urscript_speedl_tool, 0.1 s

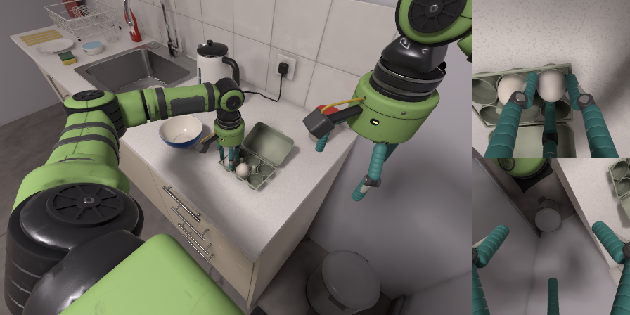R 185 284 235, 0 100 0, -74 0 68, 102. L -19 533 476, 0 100 0, -93 0 38, 39. Camera 580, 0 74 67, 100 0 0

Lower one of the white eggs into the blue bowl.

speedl(in_tool([0.000, 0.000, 0.000, 0.00, 0.00, 0.00]), a=5) # right
rq_move(0) # right
speedl(in_tool([0.000, 0.000, 0.000, 0.00, 0.00, 0.00]), a=5) # left
rq_move(168) # left
